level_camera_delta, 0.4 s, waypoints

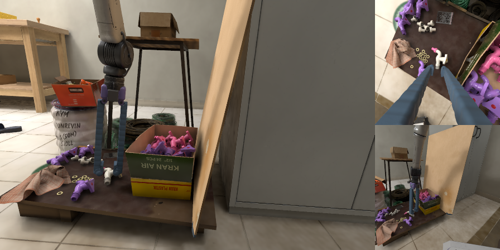R -279 386 682, -12 99 -4, 95 12 28, 33. Camera 560, 1 29 96, 100 -4 0

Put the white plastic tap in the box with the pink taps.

R496540498500500499500
